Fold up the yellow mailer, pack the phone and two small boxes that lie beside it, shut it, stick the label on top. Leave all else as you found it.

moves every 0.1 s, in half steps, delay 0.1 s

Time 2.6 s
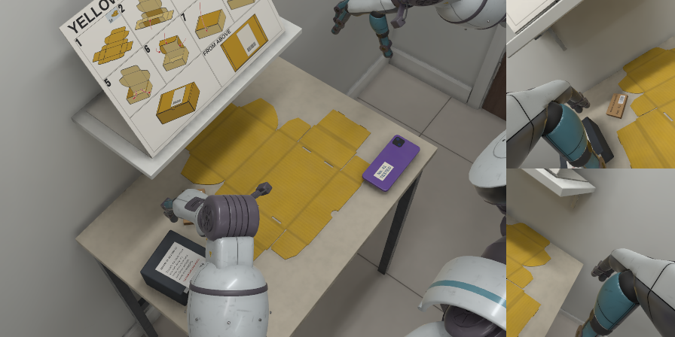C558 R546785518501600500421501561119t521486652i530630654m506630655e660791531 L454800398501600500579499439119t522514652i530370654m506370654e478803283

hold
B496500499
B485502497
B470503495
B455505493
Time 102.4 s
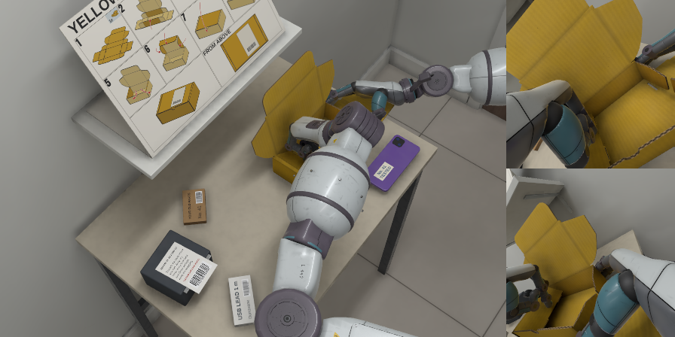C558 R536827486438534429425500566119t522486651i530637649m506636651e702798494 L511823455489598487578500437000t530446600i526441653m508445593e499771337

L491528492471500522500e519486551
L492522494478500518500e514488535
L489518493485500513500i500499500
L489514491489500510500
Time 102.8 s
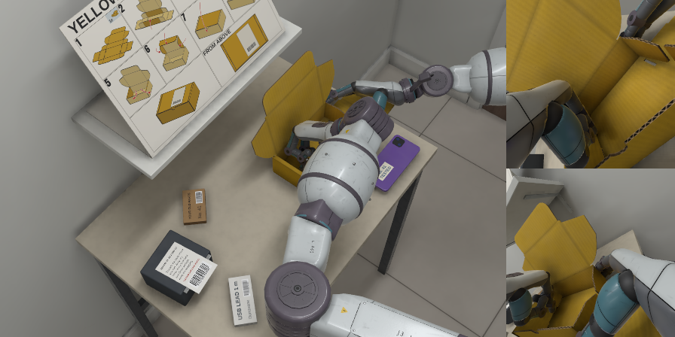C558 R536827486438534429425500566119t522485650i530637649m506636651e702798494 L509828453474591468578500437000t530446600i526441653m508445593e502768347

L488504489
L487500487i500498501
hold
hold
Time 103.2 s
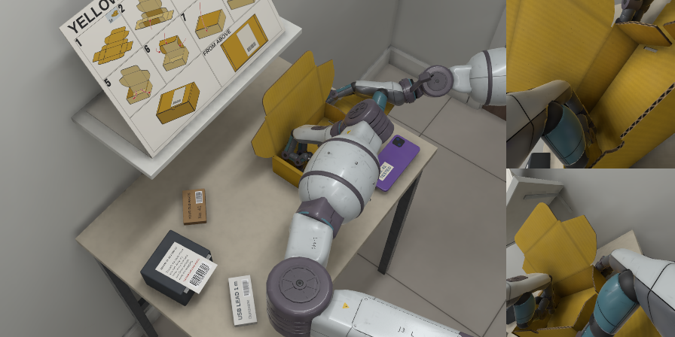C558 R536827486438534430425500566119t522486651i530637649m507636651e702798494 L507830451470588464578500437000t530446600i526441653m508445593e502767347

Li499499500
Rt498521504m499492502
hold
L497500497
L494500496
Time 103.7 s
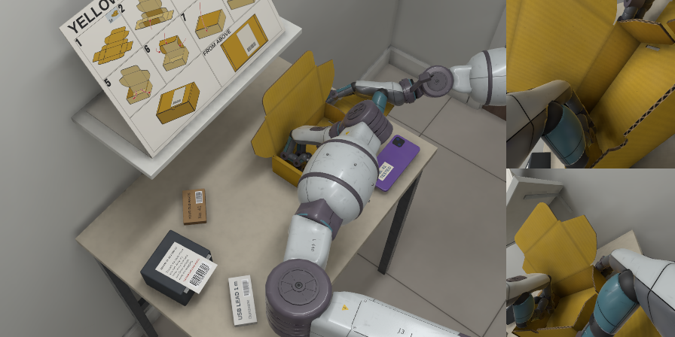C558 R536827486437534430425500566119t522486651i530637649m506636651e702798494 L506830450470588464578501437000t530446600i526440654m508445593e502767347

L491498492
L491498490
L491498490i499498500
L491500490
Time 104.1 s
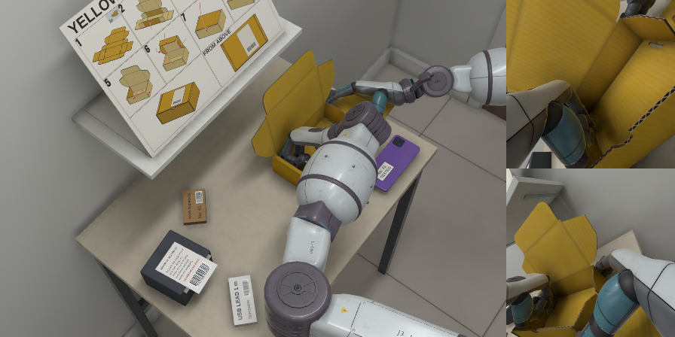C558 R536827486437534430425500566119t522486651i530637649m506636651e703797494 L505829449470589464578501437000t530446600i526441654m508445593e502767345

L491500492
L492500494498500501500i499497501m500500499
hold
R500500500500500500500 L500502500500500500500
